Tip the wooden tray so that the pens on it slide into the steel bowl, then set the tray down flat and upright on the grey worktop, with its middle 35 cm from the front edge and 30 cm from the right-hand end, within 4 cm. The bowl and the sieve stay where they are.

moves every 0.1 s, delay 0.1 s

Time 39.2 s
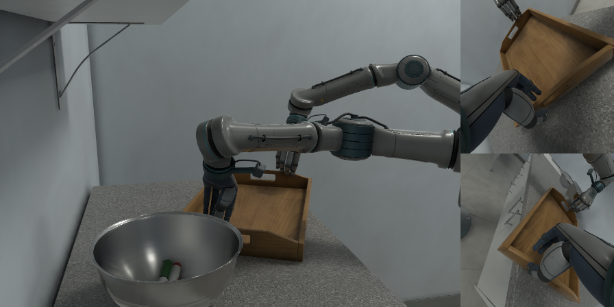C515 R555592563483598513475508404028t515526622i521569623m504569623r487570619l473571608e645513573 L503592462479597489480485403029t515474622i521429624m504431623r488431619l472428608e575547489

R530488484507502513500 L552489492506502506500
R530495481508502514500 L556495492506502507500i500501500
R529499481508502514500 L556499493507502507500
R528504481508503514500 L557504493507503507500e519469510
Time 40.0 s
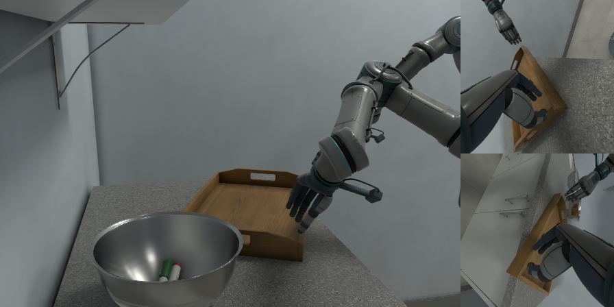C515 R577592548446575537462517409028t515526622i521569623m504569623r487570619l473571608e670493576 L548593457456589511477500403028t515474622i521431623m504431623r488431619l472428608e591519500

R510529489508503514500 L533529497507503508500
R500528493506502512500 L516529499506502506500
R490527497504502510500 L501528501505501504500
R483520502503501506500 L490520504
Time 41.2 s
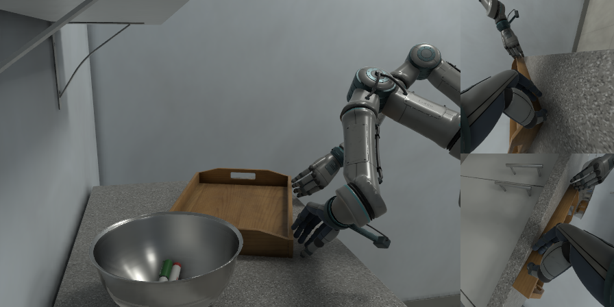C515 R555606553431558542461519410028t515526622i521569623m504569623r488566619l473571608e652514586 L545607462447583518479507403028t515474622i521431623m504431623r488431619l472428608e586526499

R462500514500497500500r499508502 L484501511500496500500
R461500513500497500500r498508502 L484501511500497500500
R460500512500497500500 L484501511500497500500
R461500512499497500500 L483500511500496500500
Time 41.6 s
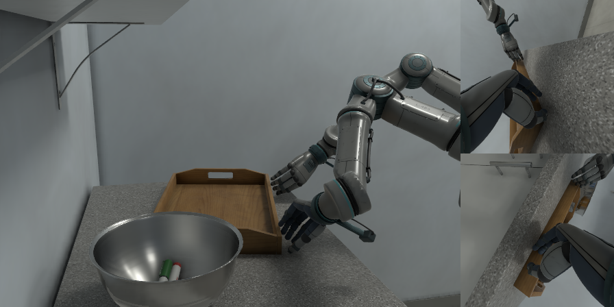C515 R539606558429558539466519408028t515526622i521569623m504569623r488569620l473571608e646521585 L538607467446583515484507402028t515474622i521431623m504431623r488431619l472428608e588531504

R461499512499497500500r499507501 L483501511500496500500e504516513
R462499511500497500500r499506501 L484501512500497500500e504516512
R461500511500497500500 L483500512500497500500e505515512
R464500510500497500500 L484500511500497500500
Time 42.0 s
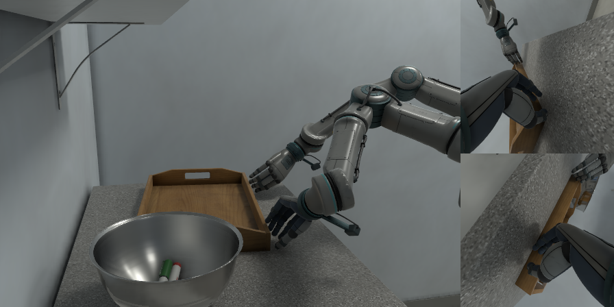C515 R523606563427558535470519406028t515526622i521569623m504569623r487571620l473571608e638532581 L531607472445583512489507401028t515474622i521431623m504431623r488431619l472428608e590537510

R468500508500497500500r499504500 L485501510500497501500
R473500507500498500500r499503500 L487501509500497501500
R480501505500499500500r499502500 L491501506
R487500503 L494500504500499500500r499499501
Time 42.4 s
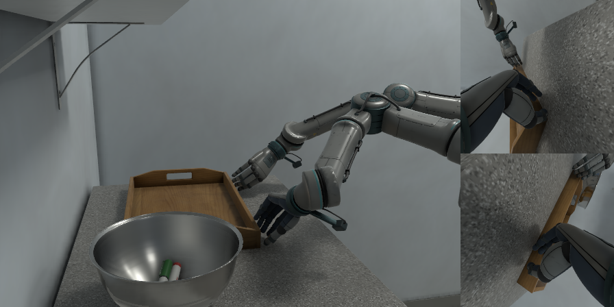C515 R512606565426559532474519405028t515526622i521569623m504569623r487572620l473571608e633544575 L526607476444582510493507401028t515474622i521431623m504431623r488431619l472428608e591541513

Rr499501500
hold
hold
Rr500500501
hold
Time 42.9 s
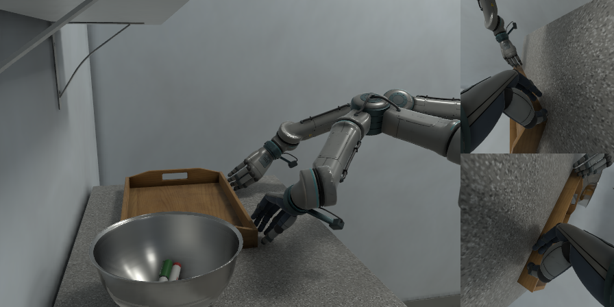C515 R510606566426559532474519405028t515526622i521569623m504569623r487572620l473571608e632546574 L525607476444582510493507400028t515474622i521431623m504431623r487430620l472428608e591541513

Rr501499500 Lr500500499
R499501500 L499501500
Rr501498499
R499501500 L499501500
Lr500501500
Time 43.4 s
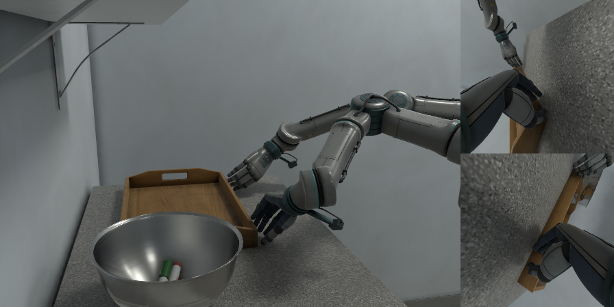C515 R510606566426558532474519405028t515526622i521569623m504569623r488570619l473571608e632547573 L525607476444582510493507400028t515474622i521431623m504431623r487430619l472428608e591541513

hold
hold
Le498485493
L499500499r501501501e498469487
Le498463482
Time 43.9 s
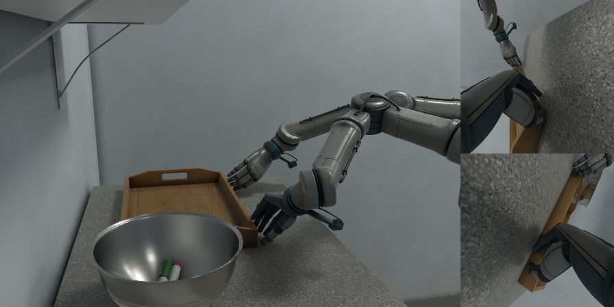C515 R510606566426559532474519405028t515526622i521569623m504569623r488570619l473571608e632547573 L525608476444582510493507400028t515474622i521431623m504431623r488430619l472428608e591535510

L500500499e499462478
Le500464475
Lr499501499e501466473
Le501467470
